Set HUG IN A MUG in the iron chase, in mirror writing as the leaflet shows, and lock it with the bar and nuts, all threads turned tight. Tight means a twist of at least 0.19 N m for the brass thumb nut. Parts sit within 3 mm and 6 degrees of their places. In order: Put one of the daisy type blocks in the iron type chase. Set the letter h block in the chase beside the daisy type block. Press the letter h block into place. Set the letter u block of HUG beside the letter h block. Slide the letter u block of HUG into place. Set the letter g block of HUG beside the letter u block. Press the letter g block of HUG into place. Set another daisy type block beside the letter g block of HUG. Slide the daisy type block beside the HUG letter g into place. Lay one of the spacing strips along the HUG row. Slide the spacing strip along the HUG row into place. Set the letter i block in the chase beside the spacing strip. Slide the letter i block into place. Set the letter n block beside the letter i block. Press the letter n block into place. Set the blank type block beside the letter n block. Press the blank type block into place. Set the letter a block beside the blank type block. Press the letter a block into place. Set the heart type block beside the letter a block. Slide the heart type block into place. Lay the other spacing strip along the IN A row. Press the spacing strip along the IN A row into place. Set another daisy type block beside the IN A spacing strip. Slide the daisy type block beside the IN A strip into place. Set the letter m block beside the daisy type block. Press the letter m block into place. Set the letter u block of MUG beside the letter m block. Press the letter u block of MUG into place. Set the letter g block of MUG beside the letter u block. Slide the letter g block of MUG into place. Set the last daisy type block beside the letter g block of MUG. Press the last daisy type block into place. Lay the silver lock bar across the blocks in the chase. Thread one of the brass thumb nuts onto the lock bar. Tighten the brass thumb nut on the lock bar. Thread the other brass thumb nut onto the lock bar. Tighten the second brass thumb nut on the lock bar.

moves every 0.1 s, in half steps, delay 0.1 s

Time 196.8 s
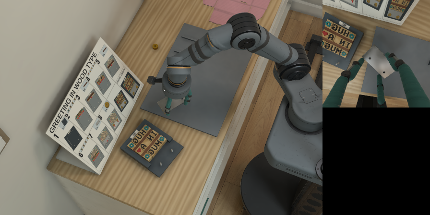C562 R489886455490599509445487582077e545780457

R478520372504474500500
R478528375504476500500
R481530387504478502500
R484528404504480502500
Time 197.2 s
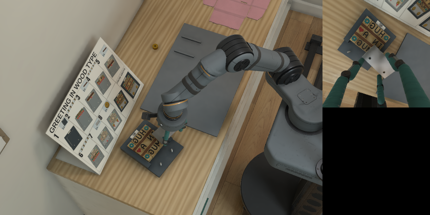C562 R484890427488599510430485570077e537784439

R489520434503486504500
R493512461501492503500
R496504482
hold
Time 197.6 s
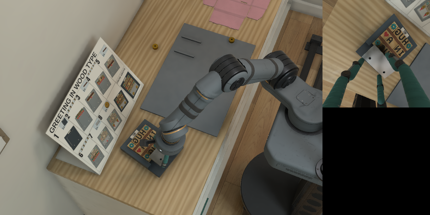C562 R481895411486598511423482561077e533789428

hold
R502500501
hold
R500504500
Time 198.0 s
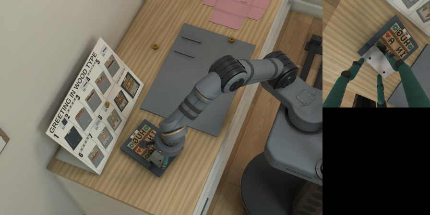C562 R481895410486598511423482561077e533789428

R500506500
R498508499
R501510498
R500512500
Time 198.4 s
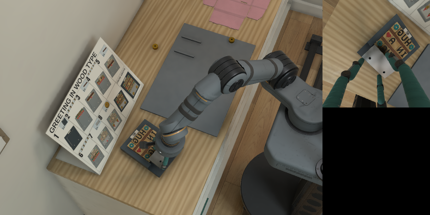C562 R481897410486598511423482561077e532790427

R500512500
R500510500
R502508501
R500506500
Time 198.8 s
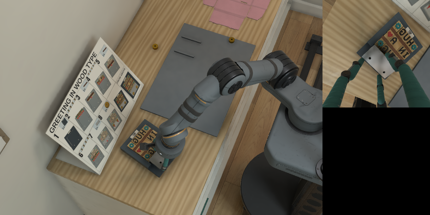C562 R481899410486598511423482561077e532792427

R500506500e500510500
Re500508500
hold
hold
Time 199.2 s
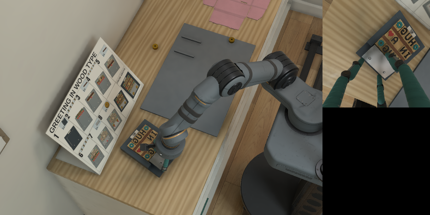C562 R481901410486598511423482561077e532793427

hold
R500500500500500500510
R500500500500500500508
hold
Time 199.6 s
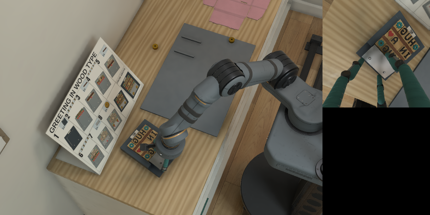C562 R481901410486598511423482561079e532793427

hold
hold
hold
R500498500
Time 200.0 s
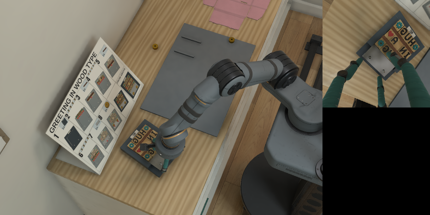C562 R481901410486598511423482561087e532793427

hold
R500496500
R500486500
R500474500
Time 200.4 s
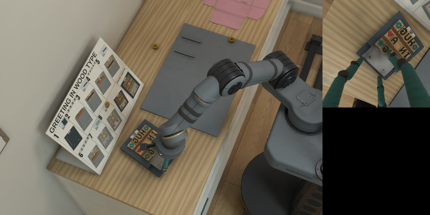C562 R481900410486598511423482561085e532793427

R500468500
R500468500
R500480500
hold
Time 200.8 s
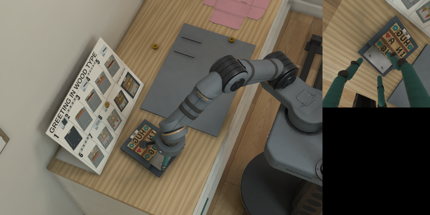C562 R481894410486598511423482561085e533789428

hold
hold
hold
B500496500
B500484500
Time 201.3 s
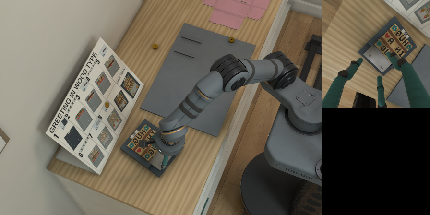C562 R481893410486598511423482561085e534789428

B500470500
B500464500
B500469500
B500484500
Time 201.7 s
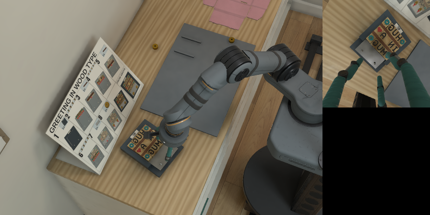C562 R486893420486598511423482561085e538789438

hold
hold
hold
hold
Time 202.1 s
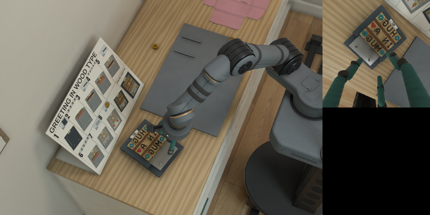C562 R487893423486598511423482561085e540789442

hold
hold
R506484510501490498500
R515468528502474496500
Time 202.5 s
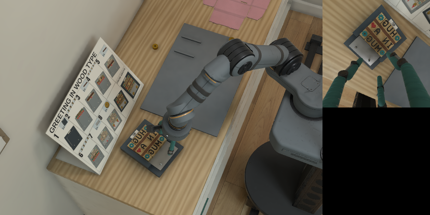C562 R487893423486598511423482561085e540789442

R529466553505452494500
R541474574507432490460
R550486592509414487460
R555496604509404487460
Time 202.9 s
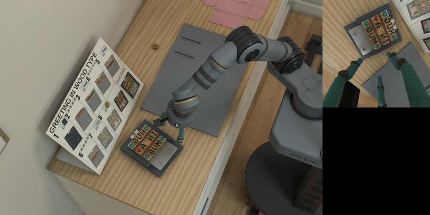C562 R493886434487599510406484530085e546782450

R559500609509400487461
R559500609509398487500
R557500608509396487500
R557500609508398488500
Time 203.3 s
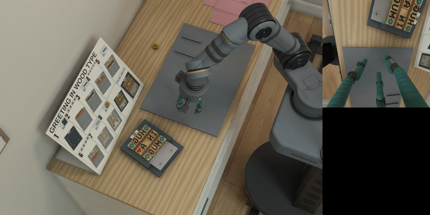C562 R506886458489599507411494455054e557775465

R557500608508400488500
R557498605507400490500
R555500604505402489500
R555500604505402489500
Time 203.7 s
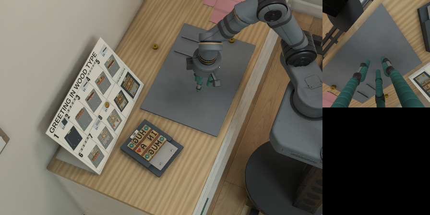C562 R519886481491599506467503405040e568771478

R554500601505402491500
R555500600504404493500
R555502600504404493500
R554506601504402493500
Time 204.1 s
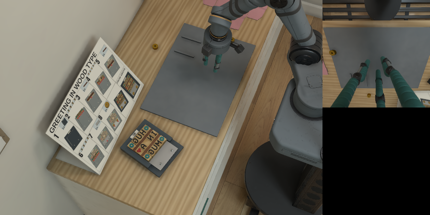C562 R531886504494600503540505408040e576771490

R553514603504400493500
R555524604503400495500
R552530601502404496500
R550530592502412496500
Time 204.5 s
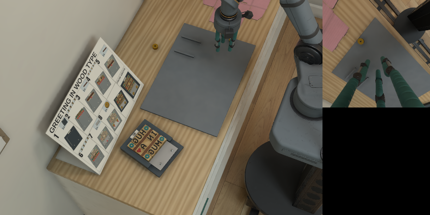C562 R544889526497600501592503460040e581774502

R539526574502430496500
R525518548502452496500
R513510527503472499500
hold
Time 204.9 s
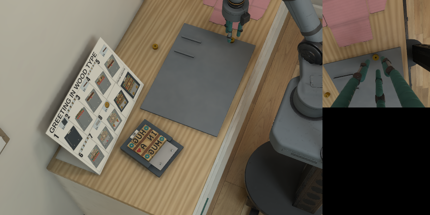C562 R553894542500600499599500512040e583780513

hold
hold
hold
R500514500500504500500
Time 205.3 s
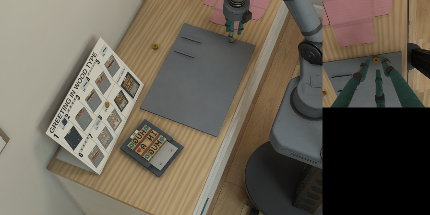C562 R553895544500600500599500517040e583780513

R497530501500506500500
R497538501
R500538500500502500492e491524513
R500528500e495520509
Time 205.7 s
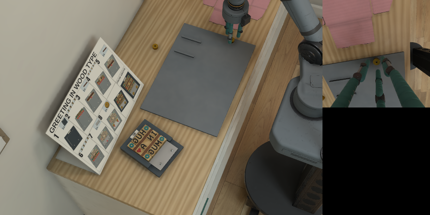C562 R553900544500600500599500514040e581783515

R500516500
R500508500
hold
hold
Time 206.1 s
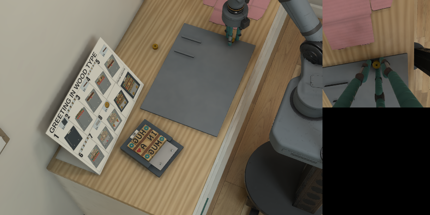C562 R553905544500600500599500514032e580786517

R500500500500500500485
hold
hold
hold
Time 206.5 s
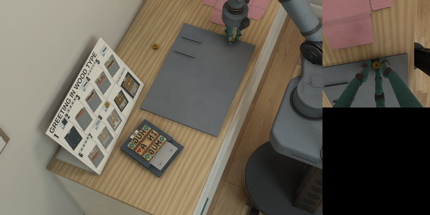C562 R553905544500600500599500514032e580786517

hold
hold
hold
hold
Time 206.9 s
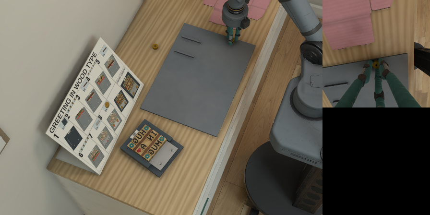C562 R553905544500600500599500514023e580786517

hold
hold
R501476498
R501452498
R500432496
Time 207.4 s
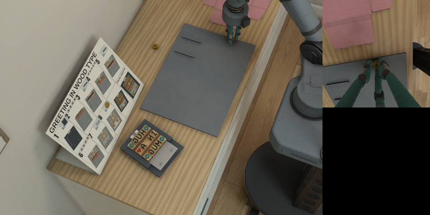C562 R553901544500600500599500514023e581785516

R496424491500498500500
R485438472501492498500
R473460451499486497500
R460482424498478499500
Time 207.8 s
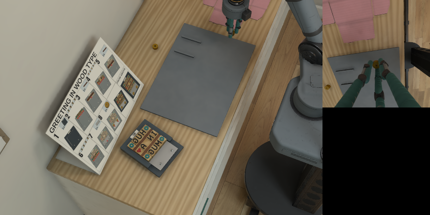C562 R551887539500600501598500518023e585777509

R450494405498472499500
R445500396500470500500
R444500393500468500500
R445500391498468499500
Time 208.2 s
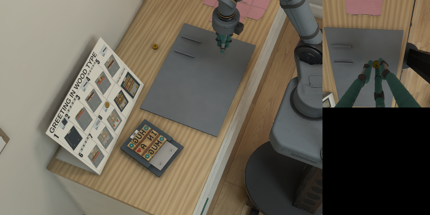C562 R540886518500600501592500538023e580773499

R445500391498468499500
R445502391497468501500
R445500391497470501500
R445500391498470499500e459510452
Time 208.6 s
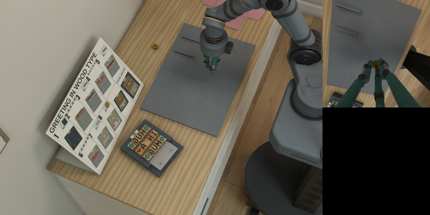C562 R527886494500600501580499560023e572773488

R443500392498468499500
R443500392497468501500
R443500392499468502500
R445500391499468502500
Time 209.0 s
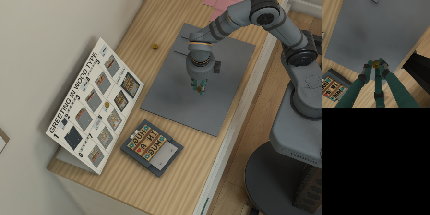C562 R514886471501600500564499577023e561775476

R445500391499468502500
R446506394497470501500
R444512393497470501500
R443524392499468502500
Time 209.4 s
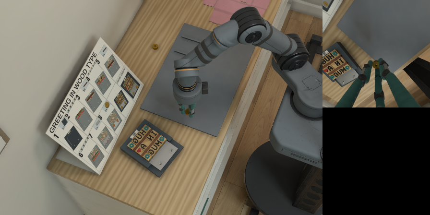C562 R502887447501600500543500590023e549779463

R444532393499468502500
R450536405499472502500
R458536420499476502500e458546445
R470526444498484504500
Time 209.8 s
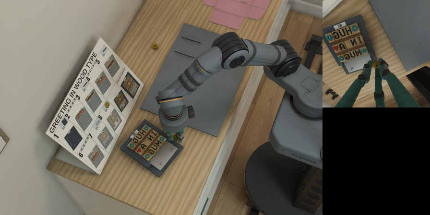C562 R490894424501600501522499598023e536787447

R481516466498490504500
R491506487
hold
hold
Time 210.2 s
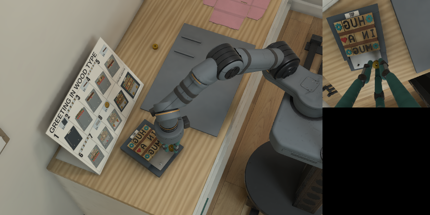C562 R487897418500600500515500599023e531793441

hold
hold
R499506502
R499510502
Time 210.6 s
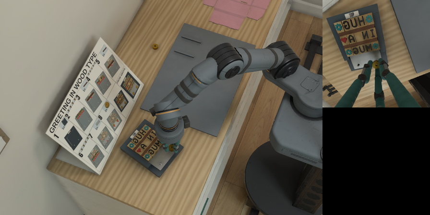C562 R487897418500600500515500599023e532792441

R498512499
R498512499
R500510500
R500510500
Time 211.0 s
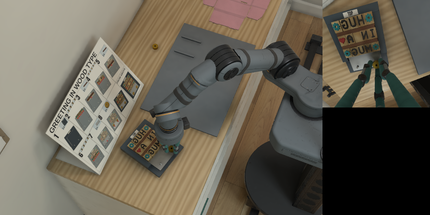C562 R486900418500600500515500599023e531794441

R502508501
R500504500
hold
R500502500
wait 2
R500502500500546500500
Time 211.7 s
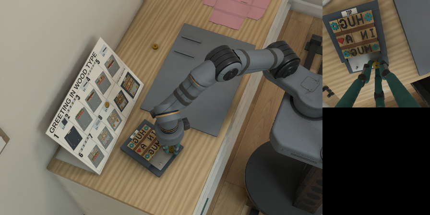C562 R487901418500600500515500599023e530795441

R500502500500594500500
R500502500500612500500
R500502500500612500500
R500502500500612500500
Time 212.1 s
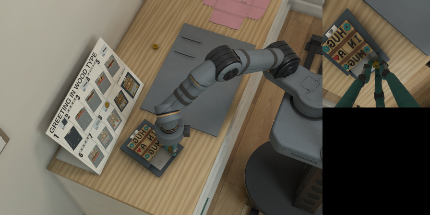C562 R487901418500600500566500575023e530795441

R500502500500612500500e500510500
R500502500500612500500
R500502500500612500500
R498502499498614499500
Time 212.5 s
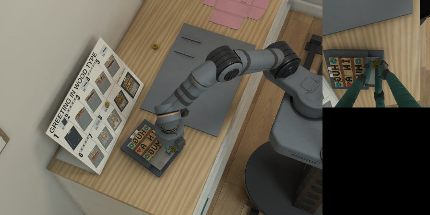C562 R487901418499600500600501499023e531795441

R498502499498612499500
R498502499500612500500e503510504
R498502499500612500500
R498502499500612500500
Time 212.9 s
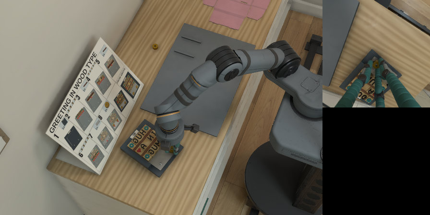C562 R487901418500600501564501423023e531796441

R498502499500612500500
R498502499499612502500
R498502499499612502500
R497502501500612500500
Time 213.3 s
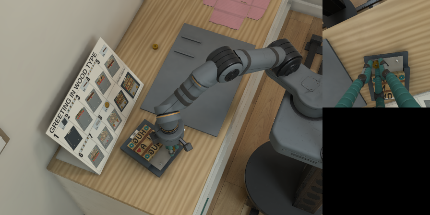C562 R487901418500600500484500401023e531797441

R497502501500612500500
R497502501500612500500e503508504
R497502501500612500500
R497502501500612500500
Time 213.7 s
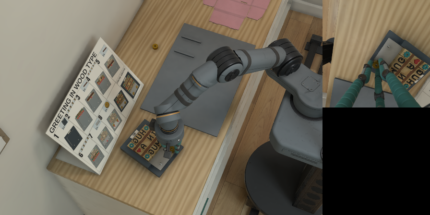C562 R487901418500600500415500448023e532798442

R497502501500612500500
R499502502500612500500e503508504
R499502502500612500500
R499502502500614500500
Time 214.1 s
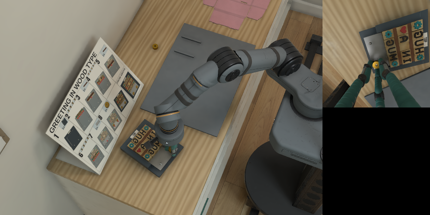C562 R487901418500600500405500530023e532799442

R499502502500606500500
R499502502500564500500e501510503
hold
R500502500500502500500
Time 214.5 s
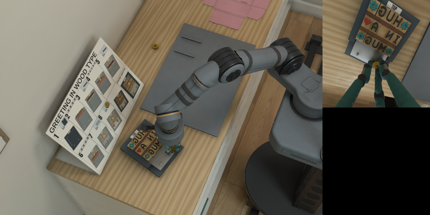C562 R487901418500600500448500585023e533800443

hold
R500504500500492500510
R499504502500450500507
R500502500500406500500
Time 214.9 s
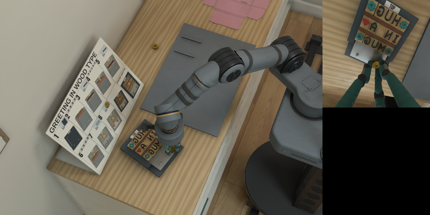C562 R487901418500600500447500585024e533801443

R498498499500386500500
R500498500500384500500
R500500500500382500500
R502502501500382500500
